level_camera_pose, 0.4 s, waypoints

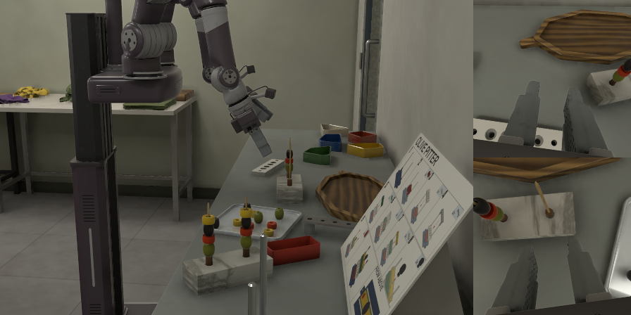R 78 343 1500, 48 88 2, 3 0 -100, 33. L 93 297 1774, 74 57 -34, -42 1 -91, 28. Base. Camera 1347, 0 24 97, 100 0 0
R519586625548588502503500400033 L523574694574557466458501409028 B500500500

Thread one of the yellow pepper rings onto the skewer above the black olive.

R507592590545588484466500406033
